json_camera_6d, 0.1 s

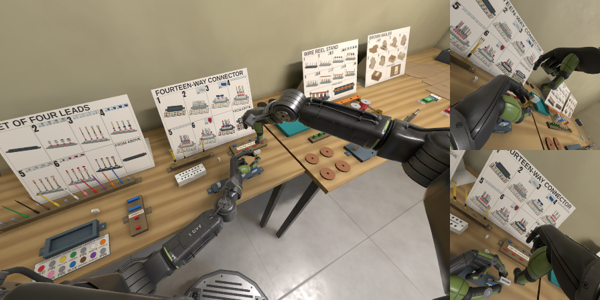R 95 -58 659, -4 63 78, -45 -71 54, 42, tips 15 6 120, 15 84 117, 6 43 74, -10 40 66, -22 39 59. L 110 25 666, 84 -38 38, 54 66 -53, 12, tips 15 -33 124, 24 -60 125, 6 -60 125, -10 -41 66, -21 -39 59. Base. Head 6 49. Camera 1427, 0 -66 -75
{"right": {"position": [0.095, -0.058, 0.659], "rotation": [-0.891, 0.331, -0.312, -0.453, -0.706, 0.545], "gripper": 0.042, "thumb": [0.015, 0.006, 0.120], "index": [0.015, 0.084, 0.117], "middle": [0.006, 0.043, 0.074], "ring": [-0.010, 0.040, 0.066], "little": [-0.022, 0.039, 0.059]}, "left": {"position": [0.110, 0.025, 0.666], "rotation": [0.051, -0.651, -0.758, 0.539, 0.656, -0.528], "gripper": 0.012, "thumb": [0.015, -0.033, 0.124], "index": [0.024, -0.060, 0.125], "middle": [0.006, -0.060, 0.125], "ring": [-0.010, -0.041, 0.066], "little": [-0.021, -0.039, 0.059]}, "base": [0.000, 0.000, 0.000], "head": [0.104, 0.850]}

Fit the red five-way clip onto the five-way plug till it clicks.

{"right": {"position": [0.076, -0.081, 0.697], "rotation": [-0.895, 0.325, -0.306, -0.445, -0.710, 0.546], "gripper": 0.027, "thumb": [0.016, 0.017, 0.106], "index": [0.017, 0.073, 0.107], "middle": [0.006, 0.043, 0.075], "ring": [-0.010, 0.040, 0.066], "little": [-0.021, 0.039, 0.059]}, "left": {"position": [0.110, 0.025, 0.666], "rotation": [0.050, -0.650, -0.758, 0.539, 0.657, -0.528], "gripper": 0.012, "thumb": [0.015, -0.033, 0.124], "index": [0.024, -0.060, 0.125], "middle": [0.006, -0.060, 0.125], "ring": [-0.010, -0.041, 0.065], "little": [-0.021, -0.039, 0.059]}, "base": [0.000, 0.000, 0.000], "head": [0.104, 0.850]}
